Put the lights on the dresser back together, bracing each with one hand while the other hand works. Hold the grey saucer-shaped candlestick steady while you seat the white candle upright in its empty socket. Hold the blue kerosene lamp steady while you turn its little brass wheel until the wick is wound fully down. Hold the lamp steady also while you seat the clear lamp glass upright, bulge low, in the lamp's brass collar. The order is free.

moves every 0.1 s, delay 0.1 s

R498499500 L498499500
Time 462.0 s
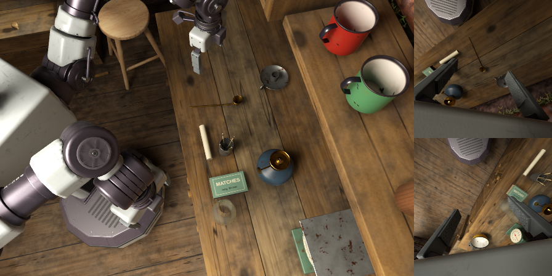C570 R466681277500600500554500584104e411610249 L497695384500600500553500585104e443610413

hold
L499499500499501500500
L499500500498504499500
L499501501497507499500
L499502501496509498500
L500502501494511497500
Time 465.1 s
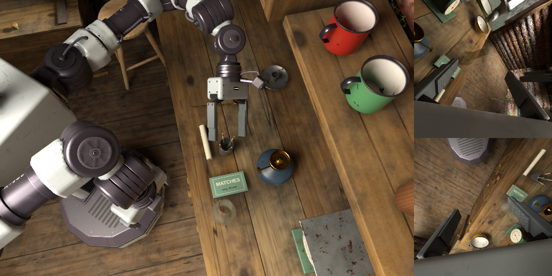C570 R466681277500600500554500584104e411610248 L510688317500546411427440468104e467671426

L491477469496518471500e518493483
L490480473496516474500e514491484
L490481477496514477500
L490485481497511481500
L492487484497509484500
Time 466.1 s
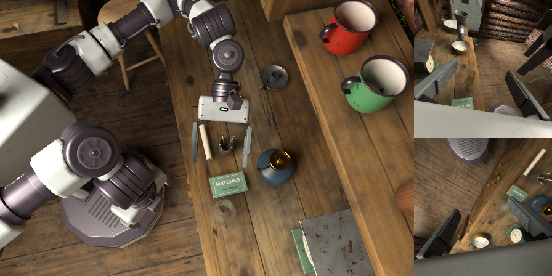C570 R466681277500600500554500584104e411610249 L504673297492541409400500508104e478664414

hold
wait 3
L497499499
L496498499
hold
hold
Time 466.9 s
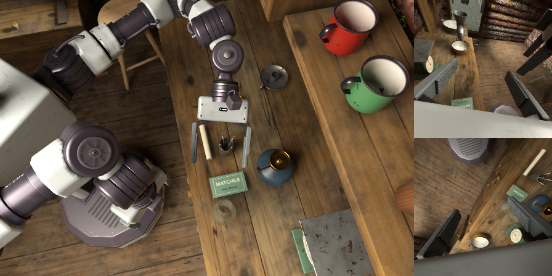C570 R466681277500600500554500584104e411610249 L504673297492541409400500508104e478664414

R498500499500499499460 L499500500500500500474
R500502500501494498460e498499497 L503504502500499500500
R503504500502487496460 L507510505500497500500
R507507499502476492460 L515519509500495500500
R510511499502466488500 L522528513499493499500
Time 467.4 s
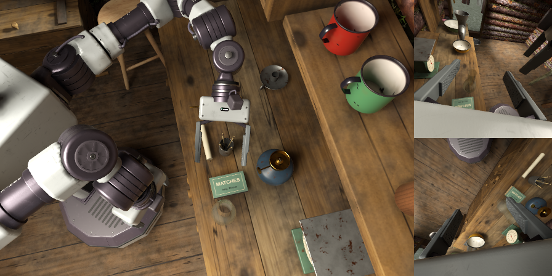C570 R467682277503600501545498589092e410610247 L506675298494541409400500506090e477665415

R513513499501459485500 L529536516499490499500
R515514499500456483500e492510469 L532539518499489500500
R516513499498455481500e491510471 L533540519499489500500
R516512499495456480500e492512473 L534540520499489499500
R517512499493456478500e493513475 L534540520499489499500
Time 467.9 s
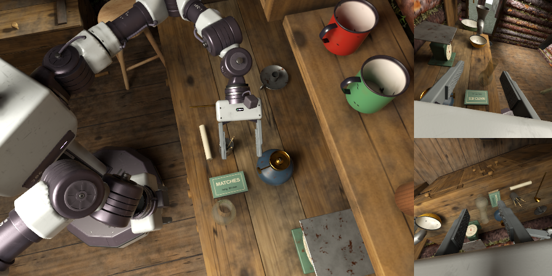C570 R474689276525596512473495596060e406614231 L521694307509539408401500490078e472671421

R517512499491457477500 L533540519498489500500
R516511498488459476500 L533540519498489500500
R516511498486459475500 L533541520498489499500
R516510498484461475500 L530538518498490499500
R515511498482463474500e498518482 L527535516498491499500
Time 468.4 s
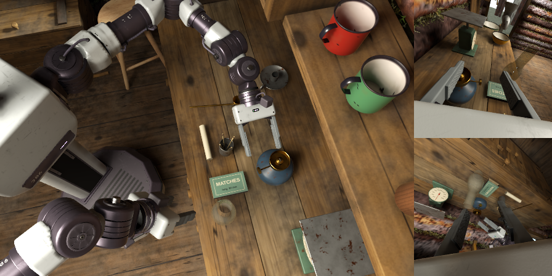C570 R484696276549584525419533548060e402621219 L539716318527536411404500471078e471676422

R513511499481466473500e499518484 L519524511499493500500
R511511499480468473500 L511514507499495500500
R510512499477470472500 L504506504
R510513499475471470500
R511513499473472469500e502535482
